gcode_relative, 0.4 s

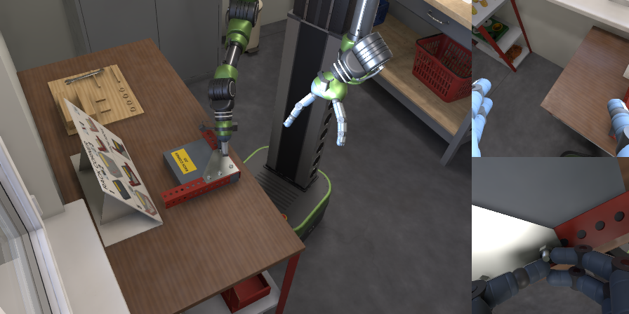R 450 -5 63, -2 0 -100, -69 -72 2, 0, tips 0 -9 128, 12 9 130, -12 3 128. L 511 340 434, 62 16 -77, 12 -99 -11, 126, tips 0 75 145, 12 -74 147, -12 -74 147. Base. Camera 1294 667 1229, -54 -39 -74, -63 78 4

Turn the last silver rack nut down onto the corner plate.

T1 G91 G1 X1.3 Y0.3 Z0.0 A-0.2 B-0.1 C-1.7 S8.0
T1 M100 (thumb) 0.0 -8.5 1.4
T1 M100 (index) 0.0 9.9 2.8
T1 M100 (middle) 0.0 4.3 -0.4
T2 G91 G1 X0.6 Y-0.6 Z-0.1
M100 (base) 0.1 -0.2 -0.1
